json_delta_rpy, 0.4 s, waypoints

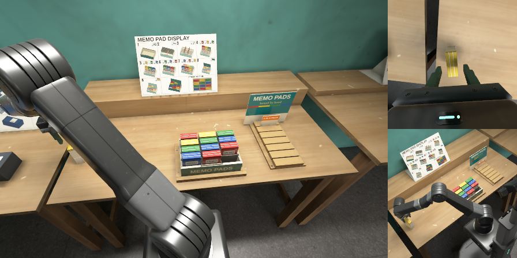R 489 455 131, 0 0 -100, 24 -97 0, 54. Base. Head -6 44. Camera -87 -6 698, 71 -8 -70, -11 -99 0

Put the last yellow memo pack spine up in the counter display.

{"arm": {"position": {"x": 1.6, "y": 1.8, "z": -25.3}}, "base": {"forward": 0.5, "left": 0.1, "turn_left": 0.0}, "head": {"pan": 0.1, "tilt": 0.0}}
